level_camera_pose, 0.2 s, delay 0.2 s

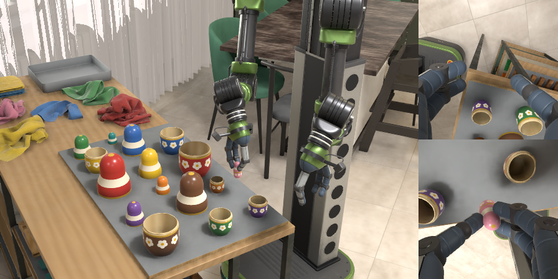R 89 852 1436, 0 100 0, -45 0 89, 10, tips 0 -13 144, 12 14 147, -12 14 147. L 272 803 1199, 0 100 0, -74 0 -68, 50, tips 0 35 146, 12 -33 147, -12 -33 147. Base. Camera 977, 0 47 88, 100 0 0
R522713609500600500455500589010t500500500i500500500m500500500 L568701550500600500426500432050t500500500i500500500m500500500 B500500500

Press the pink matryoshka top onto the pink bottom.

R505704627500600500471500596000t500507497i500492497m500493497 L568701550500600500426500432051m500499500
